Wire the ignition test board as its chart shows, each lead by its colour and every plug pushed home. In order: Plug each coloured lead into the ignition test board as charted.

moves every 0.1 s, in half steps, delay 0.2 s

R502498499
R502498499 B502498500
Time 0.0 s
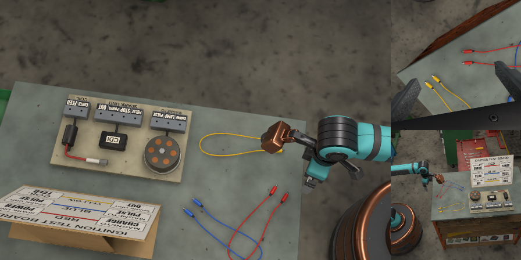C567 R582810352500600500457500410110

B507493500
B515486500
B522478500
B529471500
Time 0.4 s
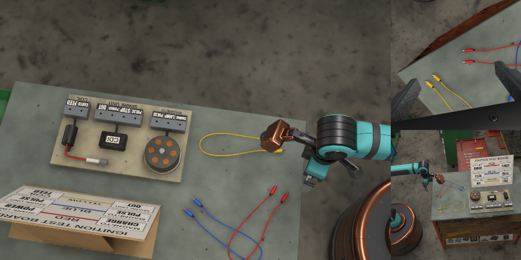C567 R581810354500600500457500409110

B535465500
B541460500
B546456500
B550452500
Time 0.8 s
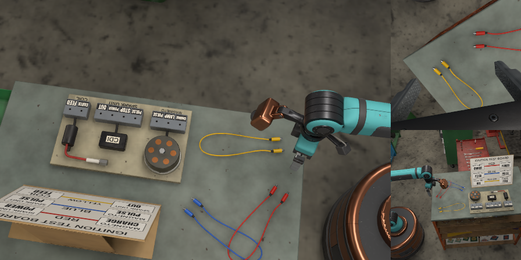C567 R575810371500600500457500410110

B552450500
B553448500
B553448500
B552449500
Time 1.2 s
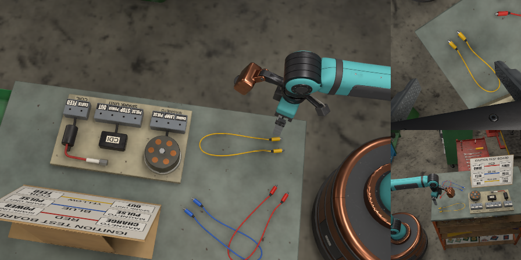C567 R565810397500600500457500409110

B549452500
B546456500
B541460500
B536465500
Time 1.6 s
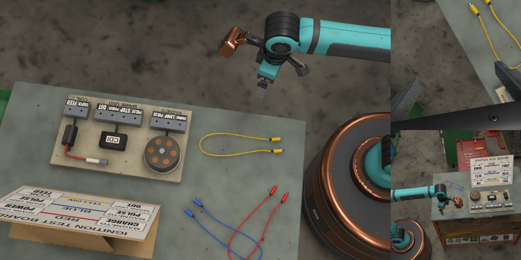C567 R555810424500600500457500409110

B530470500
B524477500
B516484500
B508492500
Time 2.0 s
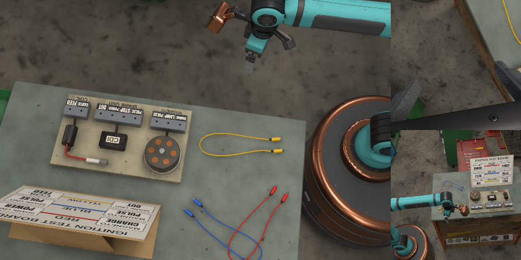C567 R548810443500600500457500409110

hold
hold
hold
hold
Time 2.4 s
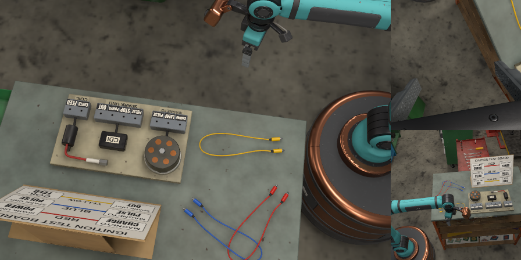C567 R547810446500600500457500409110

hold
hold
R494498502501494502500
R482498502501486504500
R458496506503468508500
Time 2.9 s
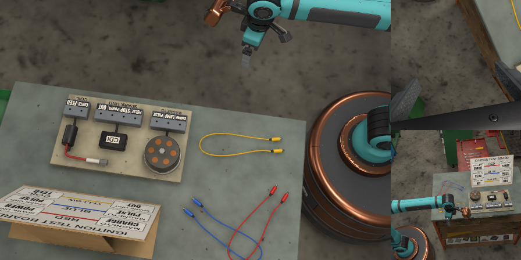C567 R547810446500600500458500409110

R433496509503454509500
R407492512503440514500
R388490514503432516500
R372488516502426516500
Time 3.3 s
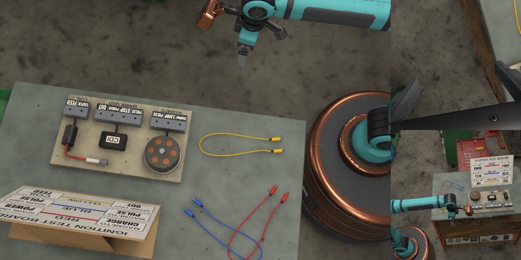C567 R540810447497600501473500404110

R364486516500424517500
R357486517498424518500
R353484516496424518500
R353480516494424519500
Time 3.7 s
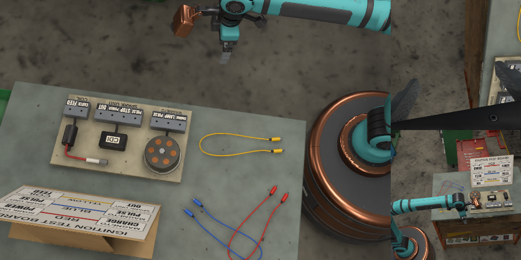C567 R518808449488599498516500401110

R355478515491424518500
R359476516491424516500
R367476513489424517500
R376474510488424515500
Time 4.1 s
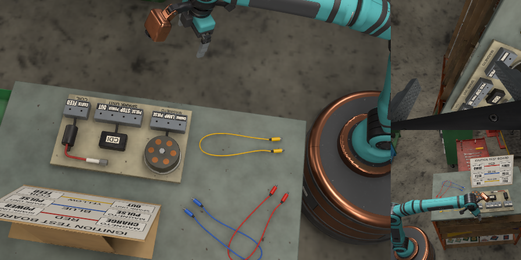C567 R498805451482598490549500413110

R389472510486424514500
R403470509485422512500
R419468505484424510500
R439468502484426508500
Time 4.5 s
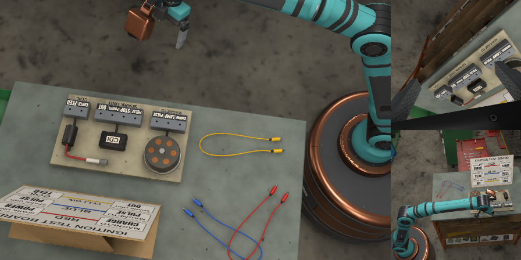C567 R477801453482595475582500443110

R458470502485432505500
R477474502488446502500
R490480501490460501500
hold
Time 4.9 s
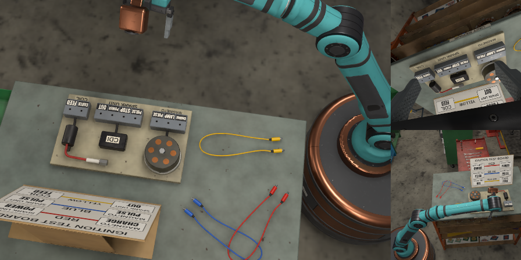C567 R469797453490592463597501477110

R502492499
hold
hold
hold
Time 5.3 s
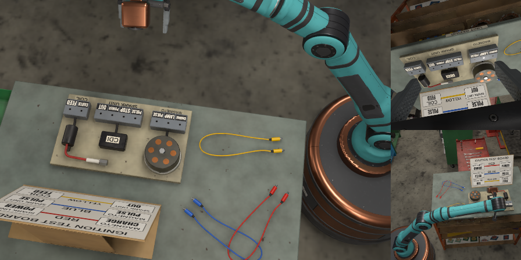C567 R468796453494591460599500486110

hold
hold
R505494502
hold
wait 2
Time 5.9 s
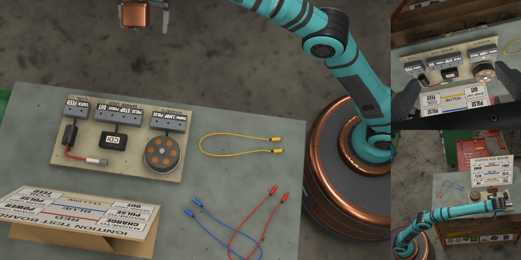C567 R468796453494591460599500486110

hold
R511498490498496501500
R522498477498492501500
R540500452494488500500
R557500427492482501500
R573504406490480501500
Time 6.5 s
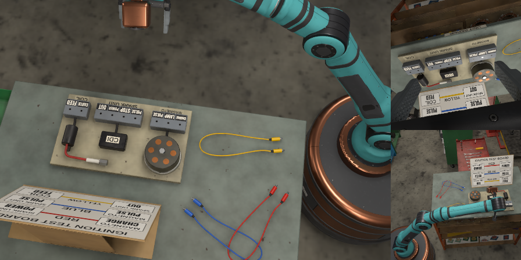C567 R469796452495591459599500488110

R583508392487476500500
R589512386487478500500
R590514383487478500500
R593514384489478500500
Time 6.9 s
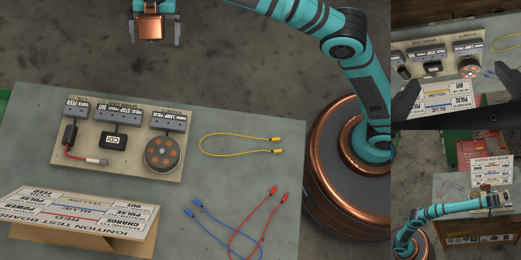C567 R479797438499589454600500499110

R592514383489478500500
R593514384489478498500
R592514383489478498500
R592514383489478498500
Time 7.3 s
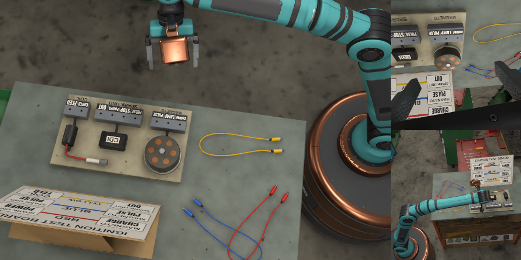C567 R493800420505586449599500511110

R592512383489478498500
R594510382486476496500
R593506386485472495500
R589498392483468493500
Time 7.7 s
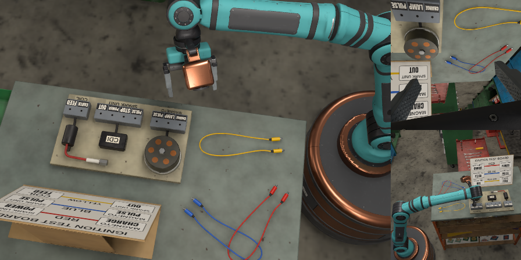C567 R506802402512583445598500522110

R580490404483466493500
R562484425485470493500
R544484450487476494500
R527484474
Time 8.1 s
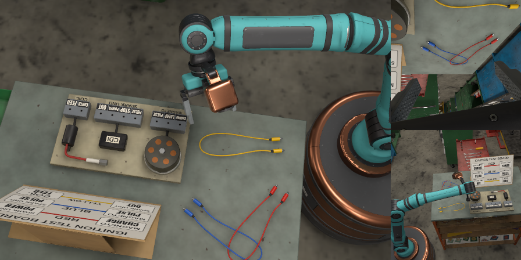C567 R518803387522578442594500535110

R515490488
hold
hold
hold
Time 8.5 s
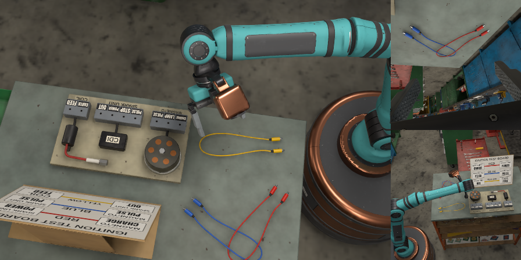C567 R523801380530575441589500545110

hold
R502500493506498504460
R498506484513494508460
R497518463527490516460
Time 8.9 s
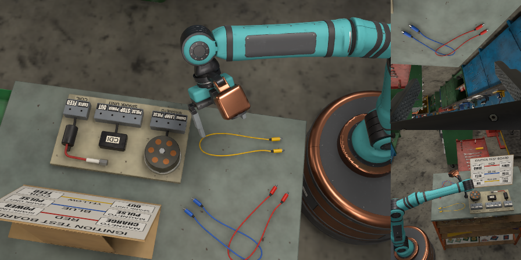C567 R523801380530575441589500545095

R494534441540484522460
R490554419551482529468
R487570405555478536500
R483584398556478538500
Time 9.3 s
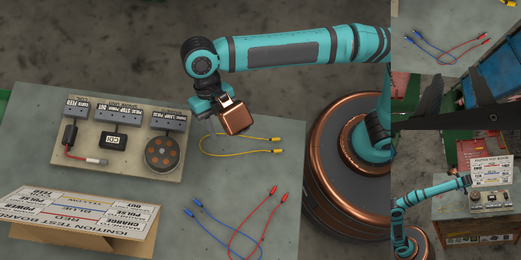C567 R522806373526586456586500551028

R482590396555478540500
R482596396553480541500
R481600399551480543500
R480600403550478546500
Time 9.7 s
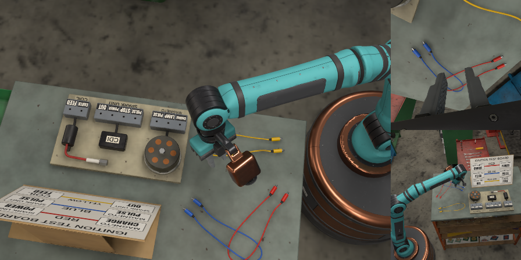C567 R519819357511598486580499560028

R481596411551476548500
R482586426550476550500
R484570444546478547500
R489550464537482540500
